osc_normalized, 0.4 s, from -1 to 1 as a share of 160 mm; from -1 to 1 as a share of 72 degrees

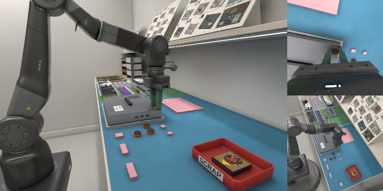R 537 -12 63, -1 0 -100, 31 -95 0, 24. Base. Camera 322 -582 256, 27 93 -24, 96 -29 -3

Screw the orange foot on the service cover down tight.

[0.000, 0.000, 0.000, 0.000, 0.001, -0.006, 0.29, 0.000, 0.000, 0.000]
